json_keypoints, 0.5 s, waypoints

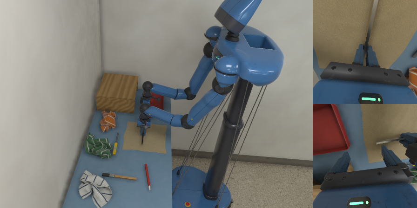R 486 -156 955, 0 0 -100, 0 100 0, 94. L 491 -1 875, 0 0 -100, 100 1 0, 13. Base. Camera 471 1508 2245, -3 -81 -59, -100 -3 9
{"right": {"points": [485.8, -156.1, 1075.2, 485.9, -213.1, 955.2, 485.8, -99.1, 955.2]}, "left": {"points": [491.1, -1.6, 994.7, 507.5, -1.0, 874.6, 474.1, -1.2, 874.7]}, "base": [0.0, 0.0, 0.000]}

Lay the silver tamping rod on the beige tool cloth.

{"right": {"points": [485.7, -156.1, 1075.2, 485.8, -213.1, 955.2, 485.7, -99.1, 955.2]}, "left": {"points": [491.2, -2.5, 975.3, 505.3, -1.9, 855.2, 476.8, -2.1, 855.3]}, "base": [0.0, 0.1, 0.000]}
